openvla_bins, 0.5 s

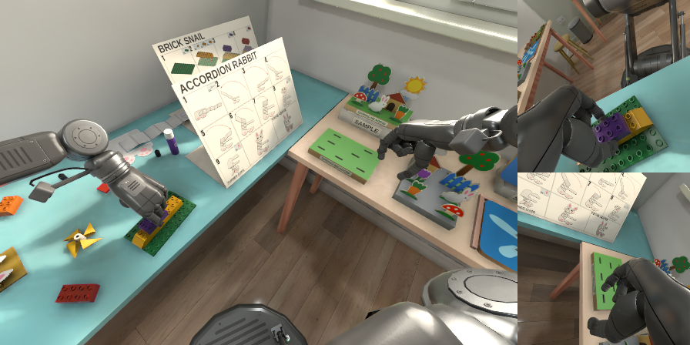R 295 -18 464, -6 62 78, -39 -74 56, 28, tips 15 17 124, 15 76 125, 6 44 74, -10 40 66, -21 39 60. L -258 114 512, -6 61 79, -88 -41 25, 16, tips 16 -24 124, 16 -65 126, 7 -45 62, -10 -43 56, -22 -42 51. Base. Camera 1269, 6 -62 -78

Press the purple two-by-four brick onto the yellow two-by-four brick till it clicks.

128 128 128 128 128 128 75 128 128 128 128 128 128 128 128 128 128 128 128 128 128 128 129 122 121 128 128 128 68 129 136 128 128 119 128 128 129 131 128 129 131 128 130 130 128 128 128
